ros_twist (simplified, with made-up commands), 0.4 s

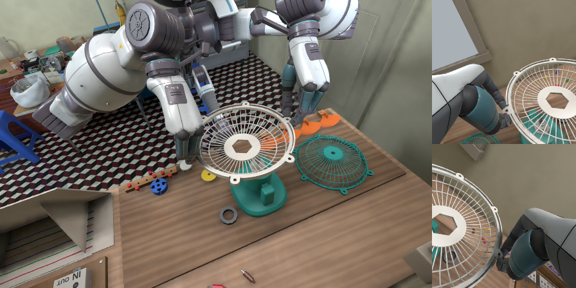R 820 -180 1098, 3 -21 -98, 100 1 3, 0, tips 22 44 152, 25 67 154, 9 56 78. L 817 82 1099, 4 -26 -96, -100 -1 -4, 2, tips 21 -44 153, 24 -76 155, 9 -56 79. Base. Camera 1143 -180 1454, -67 14 -73, 35 93 -13

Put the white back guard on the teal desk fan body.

right_twist: {linear: {x: 0.002, y: 0.086, z: -0.096}, angular: {x: 0.01, y: -0.02, z: 0.06}}
right_gripper: {position: 0.000}
right_thumb: {thumb_x: 0.000, thumb_y: 0.000, thumb_z: 0.000}
right_index: {index_x: 0.000, index_y: 0.000, index_z: 0.000}
right_middle: {middle_x: 0.000, middle_y: 0.000, middle_z: 0.000}
left_twist: {linear: {x: -0.010, y: 0.087, z: -0.096}, angular: {x: 0.02, y: -0.02, z: 0.06}}
left_gripper: {position: 0.000}
left_thumb: {thumb_x: 0.004, thumb_y: 0.000, thumb_z: 0.000}
left_index: {index_x: 0.000, index_y: 0.000, index_z: 0.000}
left_middle: {middle_x: 0.000, middle_y: 0.000, middle_z: 0.000}
cmd_vel: {linear: {x: 0.000, y: 0.000}, angular: {z: 0.000}}
